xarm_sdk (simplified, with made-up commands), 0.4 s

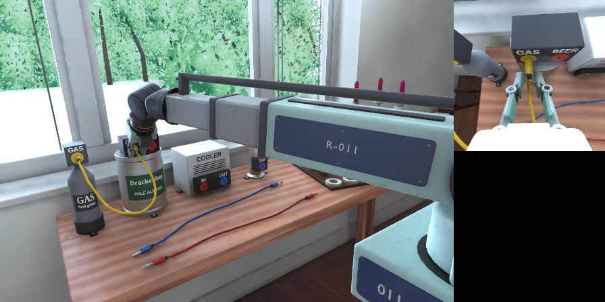R 280 -788 1019, 1 -70 -71, -100 -1 0, 22. Base. Camera 502 115 1269, -49 -82 -29, -85 52 -5
arm.set_servo_cartesian([280.3, -788.3, 1018.8, -179.7, -44.5, -89.6])
arm.set_gripper_position(197)
base.move(0.0, 0.0, 0.0)

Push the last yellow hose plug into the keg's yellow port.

arm.set_servo_cartesian([280.3, -774.0, 1016.4, -179.5, -47.0, -89.7])
arm.set_gripper_position(82)
